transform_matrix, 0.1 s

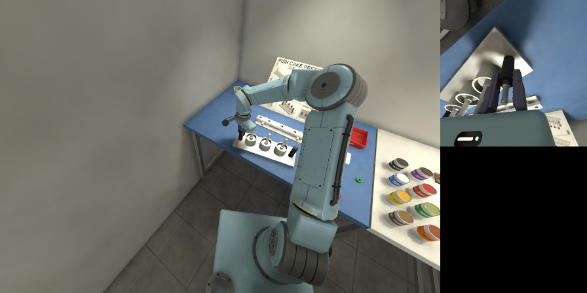R 562 160 80, -2 2 -100, 72 70 0, 21. Camera 14 194 637, 61 8 -79, 13 -99 0
matrix: -0.697 0.717 -0.021 0.562 0.717 0.697 0.019 0.160 0.028 -0.002 -1.000 0.080; gripper: 0.021

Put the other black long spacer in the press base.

matrix: -0.696 0.718 -0.021 0.561 0.718 0.696 0.018 0.160 0.027 -0.003 -1.000 0.079; gripper: 0.031
